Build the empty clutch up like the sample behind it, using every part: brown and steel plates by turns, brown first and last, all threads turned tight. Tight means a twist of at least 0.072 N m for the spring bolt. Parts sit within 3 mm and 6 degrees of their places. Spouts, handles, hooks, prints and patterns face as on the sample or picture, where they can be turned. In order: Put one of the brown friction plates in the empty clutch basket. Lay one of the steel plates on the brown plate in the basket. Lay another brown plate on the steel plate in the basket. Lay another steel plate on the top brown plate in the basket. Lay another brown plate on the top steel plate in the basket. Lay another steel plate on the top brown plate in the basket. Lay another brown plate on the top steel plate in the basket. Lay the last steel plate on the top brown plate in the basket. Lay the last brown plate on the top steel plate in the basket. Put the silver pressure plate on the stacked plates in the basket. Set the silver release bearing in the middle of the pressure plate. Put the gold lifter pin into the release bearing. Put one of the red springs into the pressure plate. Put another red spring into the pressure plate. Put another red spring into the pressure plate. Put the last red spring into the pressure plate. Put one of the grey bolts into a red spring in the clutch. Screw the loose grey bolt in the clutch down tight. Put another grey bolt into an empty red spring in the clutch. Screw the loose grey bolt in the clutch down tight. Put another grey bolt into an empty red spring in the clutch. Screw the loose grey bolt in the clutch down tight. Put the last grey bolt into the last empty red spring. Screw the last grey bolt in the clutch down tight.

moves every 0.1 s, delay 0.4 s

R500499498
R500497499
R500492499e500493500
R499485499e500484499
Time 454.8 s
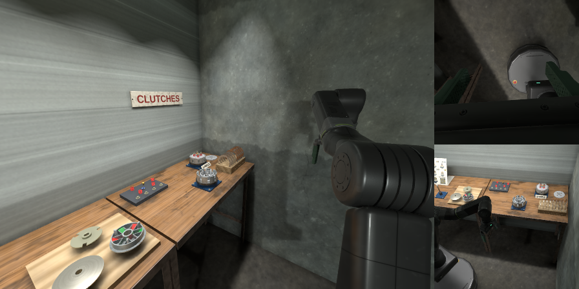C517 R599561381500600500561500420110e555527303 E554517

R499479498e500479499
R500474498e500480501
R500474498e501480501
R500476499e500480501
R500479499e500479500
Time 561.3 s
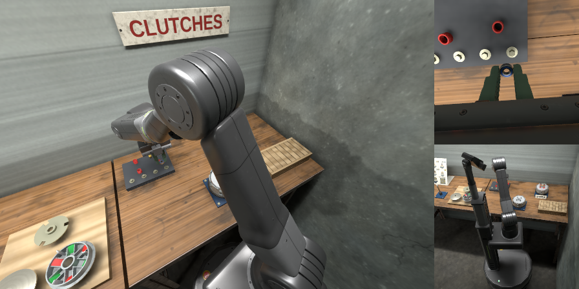C545 R439633361500600500588500547019e491524302 E550545

R559485484
R559485484
R557486485
R551492486
R543500488
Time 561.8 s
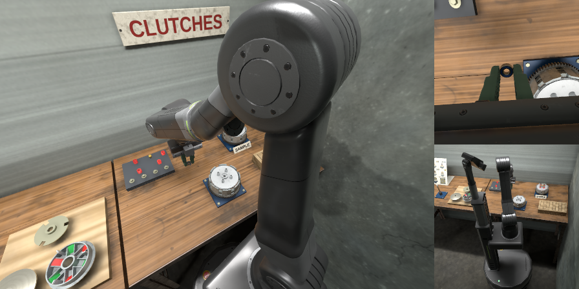C545 R470625352499600500588500547019e514512290 E550545

R529511492
R517520496
R508521499
R503515500
R501508499
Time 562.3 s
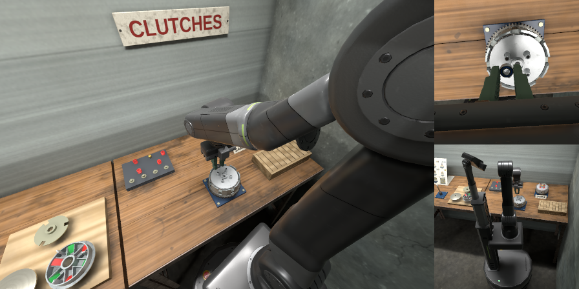C545 R498620344499600500588500547019e531507276 E550545

hold
hold
hold
hold
hold
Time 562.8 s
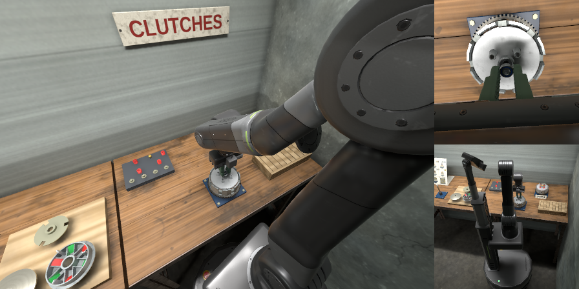C545 R503629342500600500588500547019e529507280 E550545

R500500500
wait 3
R500502500
R500504501
R501506501
R501507500
R501505500
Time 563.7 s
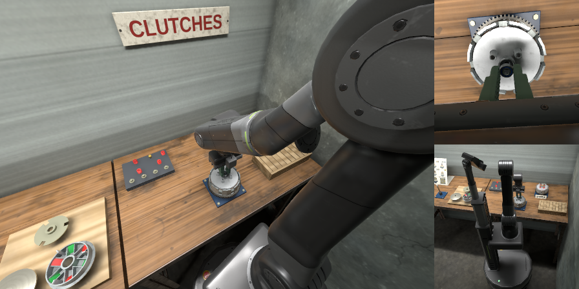C545 R503629342500600500589500547019e529507280 E550545

R501503500
hold
hold
hold
R501502499500501501510
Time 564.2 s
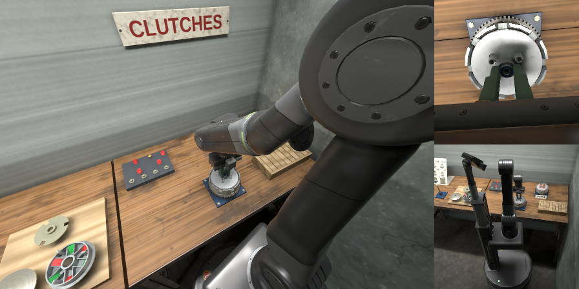C545 R503632343500600500588500547019e527508282 E550545

R501501499500501501506
R501500500500500500500
R501499500
R501496499
R501495499
R501496499
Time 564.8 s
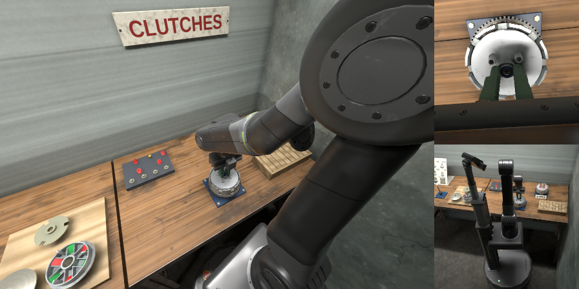C545 R503632343499600500589501546028e527508282 E550545

R500497500
hold
R501499500
R501500499500500500475
R501500499
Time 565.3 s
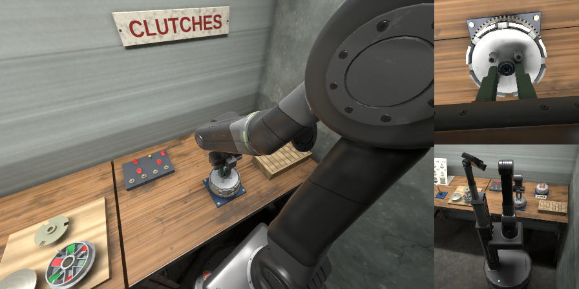C545 R503631343500600500589500546025e528508281 E550545

hold
hold
hold
R501500500
R501502500
R501504500
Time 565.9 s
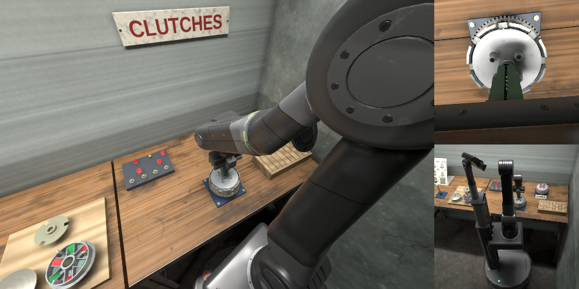C545 R503630343500600500589500546000e528508281 E550545

R501505500
R501505499
R501507499
R501508499
R501509499
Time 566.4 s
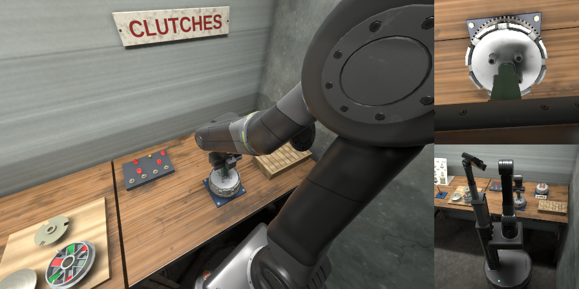C545 R503632343500600500589500546000e528508282 E550545

R501511499
hold
hold
R501499499
R500487500500500500525
R494476503
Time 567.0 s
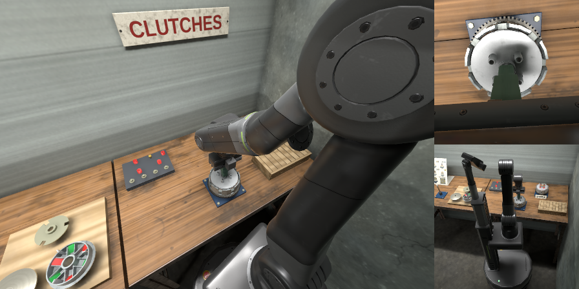C545 R502632343500600500589500546000e527508283 E550545

R485474506
R472484512
R460496517
R450505521
R445510524
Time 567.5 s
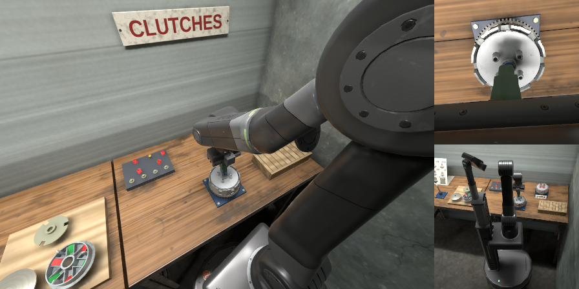C545 R500626344500600500589500546000e529507279 E550545

R444512525
R444513524
R444512524
R443512524
R443512525
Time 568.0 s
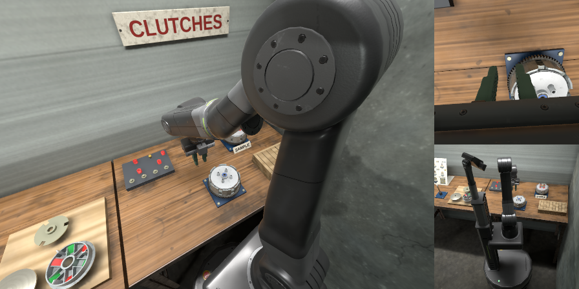C545 R476626355500600500589500546025e517511290 E550545

R444512525
R444512525
R445512524
R448512523
R455511520
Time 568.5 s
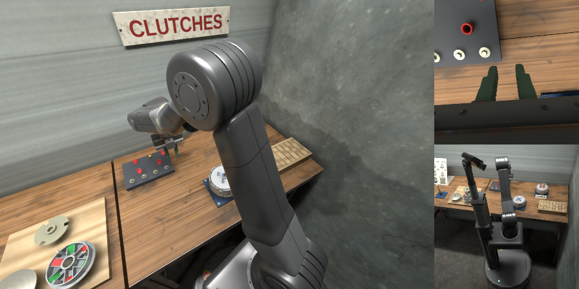C545 R444633369501600500589499546025e495523305 E550545

R470509513
R486507507
hold
hold
hold
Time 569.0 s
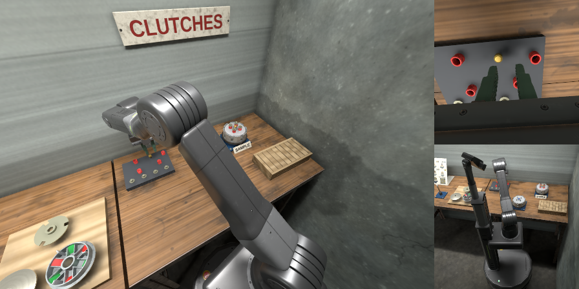C545 R417640381501600500589499546025e475543316 E550545

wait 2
R501499500
R501500500
R501502499
R501506497
R501509496
R501510497
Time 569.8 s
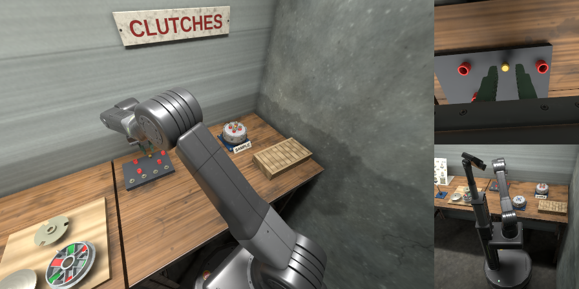C545 R415641382500600500589500546025e472546318 E550545

R501509498
R501507499
R502504499
R502502500
hold
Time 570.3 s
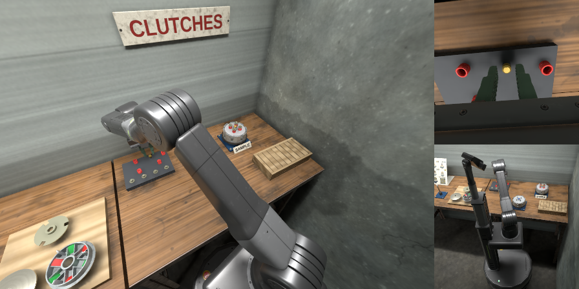C545 R415645381500600500589500546025e471547318 E550545

R501499500500500500475
hold
hold
hold
hold
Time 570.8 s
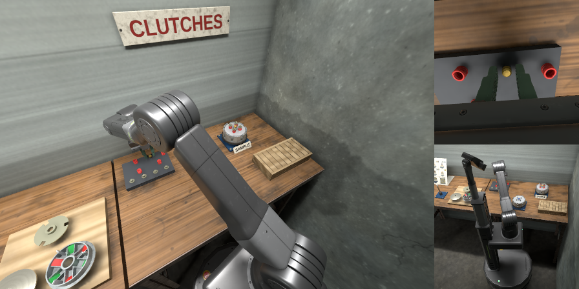C545 R415647381500600500589500546025e471548318 E550545

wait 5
R502499500
hold
hold
R502492500
R503484500
R506473498
R512466495
R524467490
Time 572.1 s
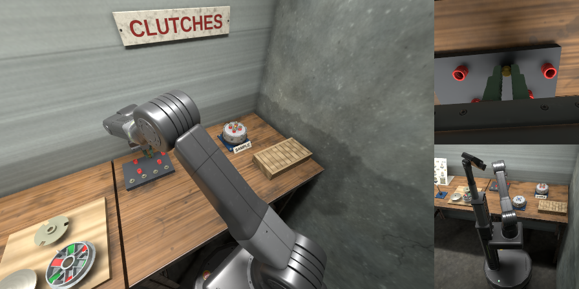C545 R415647381500600500589500546012e471548318 E550545

R535474486
R546482482
R553488478
R557491477
R557491477
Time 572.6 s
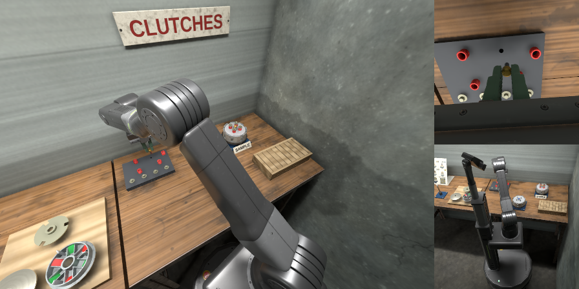C545 R420634379500600501589500546012e478539314 E550545

R557491477
R557491476
R557491476
R557491476
R557491477
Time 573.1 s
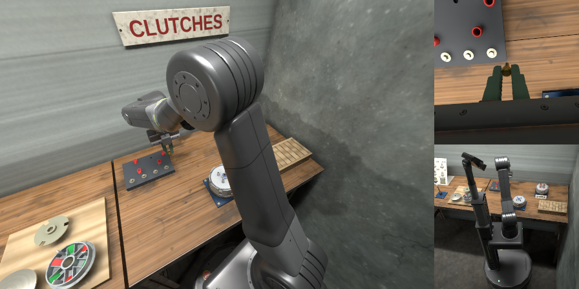C545 R447627367499600501589500546012e497521303 E550545

R557491477
R554493478
R550496479
R540502483
R529507488
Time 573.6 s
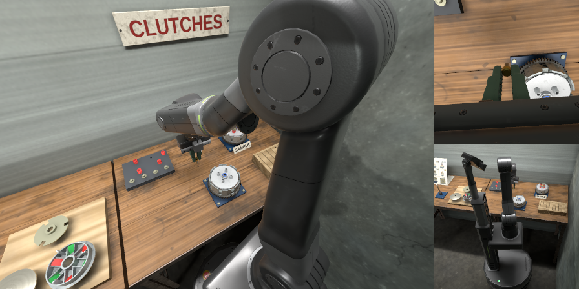C545 R478622354499600501589500546012e518510288 E550545

R516509494
R506508498
R502505500
hold
hold
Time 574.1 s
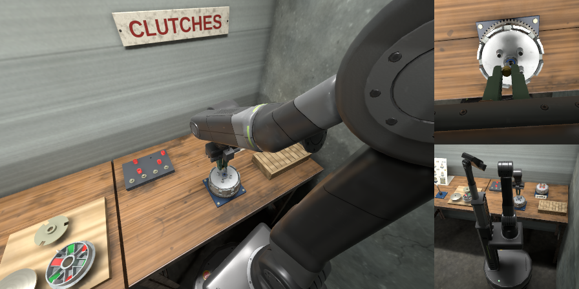C545 R501622343500600500589500546012e532507276 E550545

hold
hold
hold
R500500499
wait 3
R500501500
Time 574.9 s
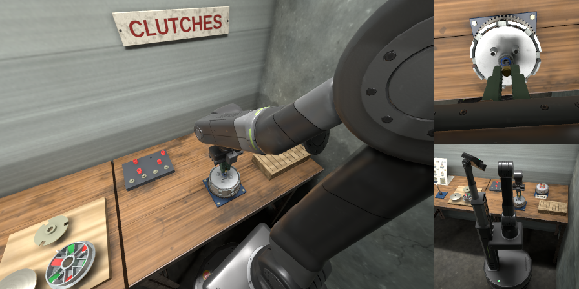C545 R503624343500600500589500546012e531507277 E550545

R500503500
R500507500
R500510500
R500511500
R501511499
R501508499
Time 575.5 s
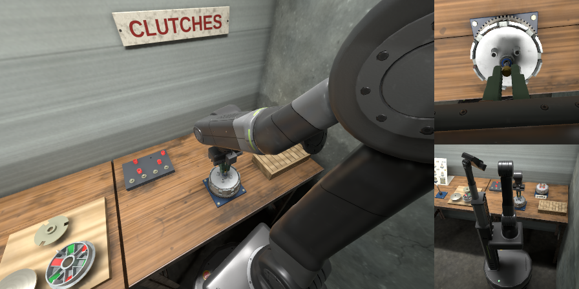C545 R503625343500600500589500546012e531507277 E550545

R501505500500500501510
R500502500500500501509
hold
hold
hold
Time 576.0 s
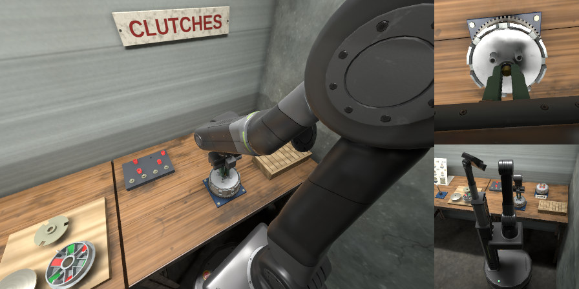C545 R502631343500600500589500546012e528508281 E550545

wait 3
R501493500
R500486500500500499509
R494480502500499499500
R486479505
R473487511500498500500
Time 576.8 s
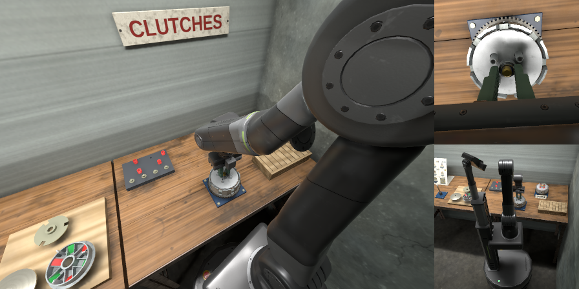C545 R502631343499600500589501546021e528508282 E550545

R461498516500497500500
R451508519499496500500
R446513521500496500500
R444515522500497501500
R443516522500497501500
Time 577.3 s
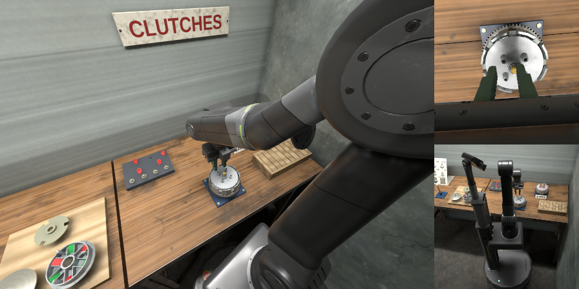C545 R495623346500600500588500548030e528507280 E550545

R444516522500497501500
R444516521500497501500
R444515522500497501500
R445515522501496501500
R448515521501496501500
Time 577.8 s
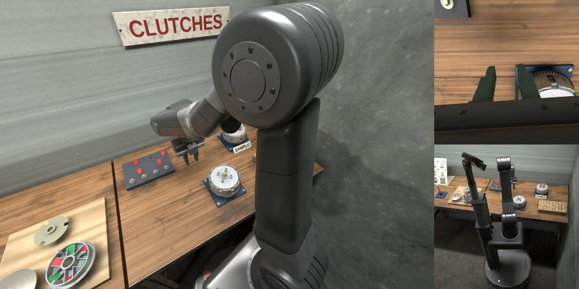C545 R466629358501600499585500553030e507515296 E550545

R455515518500497501500
R471512512500498501500
R486507505500498501500
R496502502
hold
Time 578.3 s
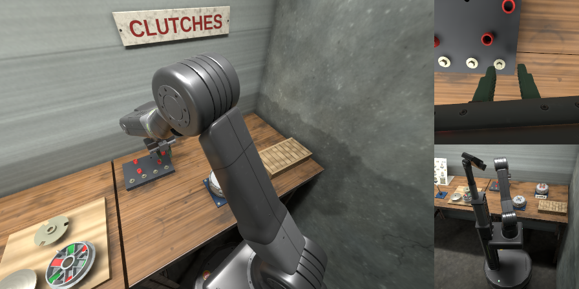C545 R436638370501600500581500559030e486530309 E550545

hold
hold
hold
hold
R502499500
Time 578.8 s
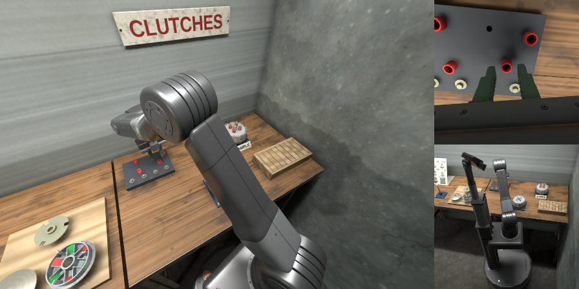C545 R427642373500600499579500561030e480536313 E550545

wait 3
R502502499501500500500
R502506498
R502509497
R502511498
R501509499
R501506500
hold
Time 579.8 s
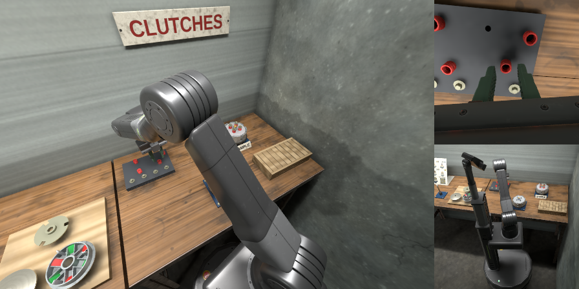C545 R428643373500600500579500561030e480536313 E550545

hold
R501499500500500500470
hold
hold
hold
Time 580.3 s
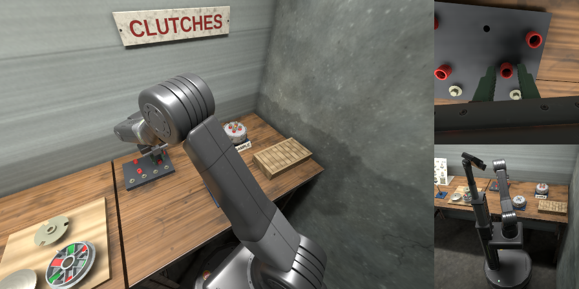C545 R428647373500600500579500561030e478538313 E550545

hold
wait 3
R502494499
R504488498
R512480496
R522475492
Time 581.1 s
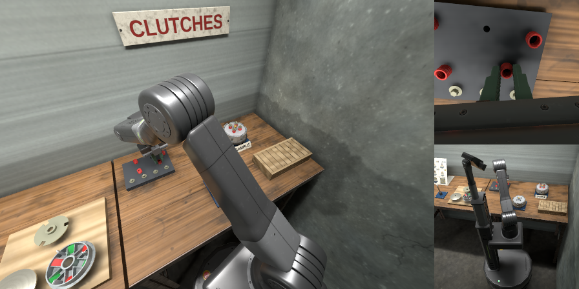C545 R428647373500600500579500561017e478538313 E550545

R536475487500499500500
R547479483500498500500
R554482480
R557484478500499500500
R559484478
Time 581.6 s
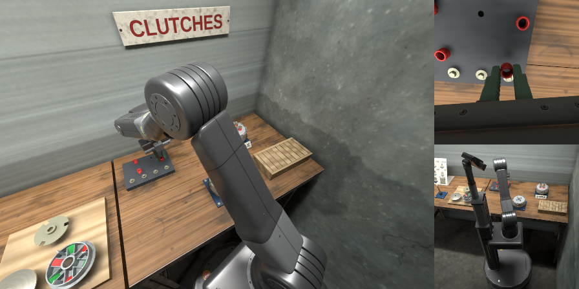C545 R434638370500600500579500561017e484532310 E550545

R559484478500498499500
R559484478
R558484478
R558484478499499500500
R558485479499498500500
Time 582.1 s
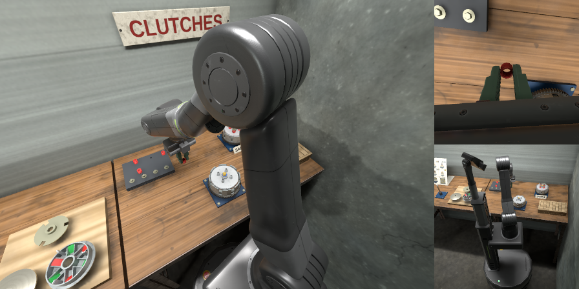C545 R464629358499600501577500563017e505516298 E550545

R555488480500498499500
R549493482
R537502486500498499500
R525511491
R512514496
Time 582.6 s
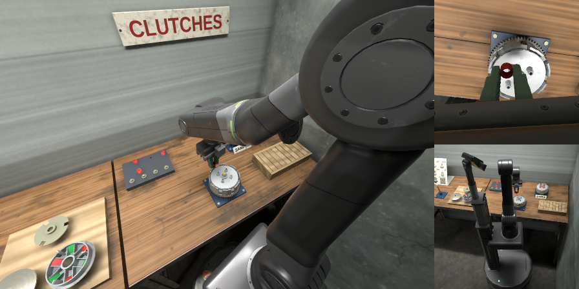C545 R495621346499600500575500566017e527508281 E550545

R504512499
R501507500500499500500
hold
hold
hold
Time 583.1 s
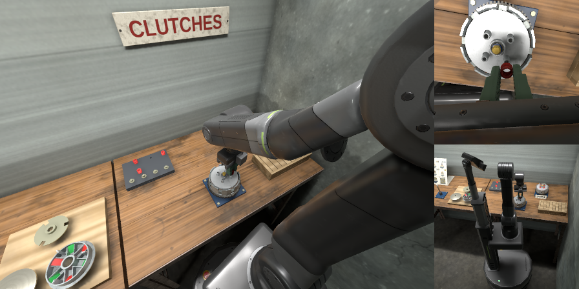C545 R509625341500600500574500567017e534506273 E550545

hold
hold
R500500500
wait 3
R501502499
R501504499
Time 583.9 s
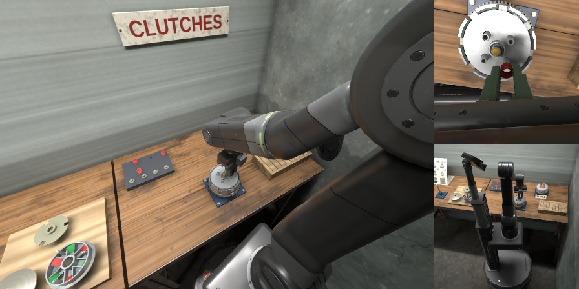C545 R509626341500600500573500568017e533507275 E550545

R500506500
R500509500
R501511500
R501511500
R501508500
R501505499500500500510
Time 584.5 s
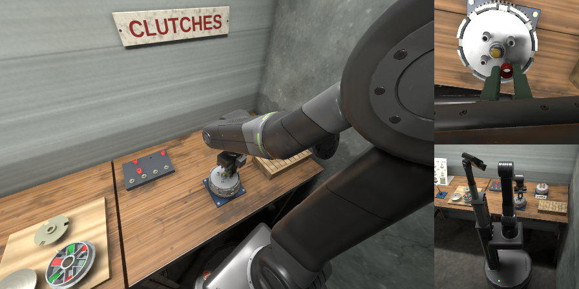C545 R509628341500600500573500568017e532507276 E550545

R501502499500500500509
hold
hold
hold
hold
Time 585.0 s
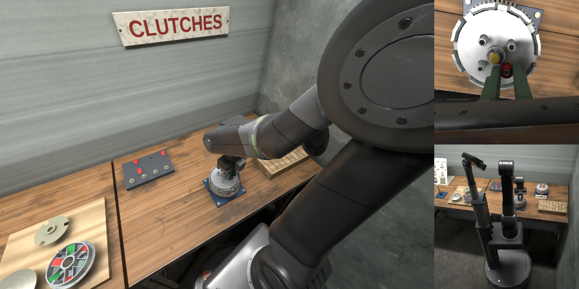C545 R509632341500600500573500568018e530507280 E550545

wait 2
R500493500
R500486500500500501504
R495480503
R488478507
R475485514
R464495520
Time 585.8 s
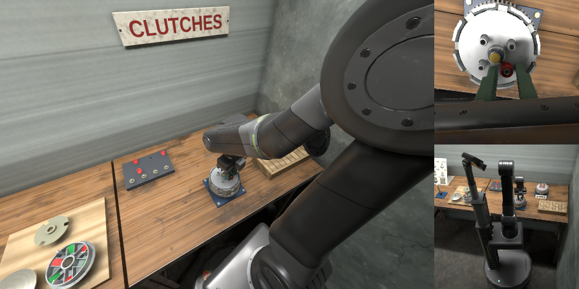C545 R509631341500600500573500568026e530507279 E550545

R455504525
R450510528
R448512530
R448512530
R448512529
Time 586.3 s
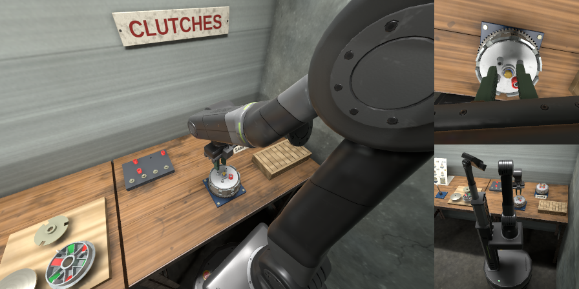C545 R496624348500600500573500568026e528507281 E550545

R448512529
R449512529
R449512530
R448512530
R449512529
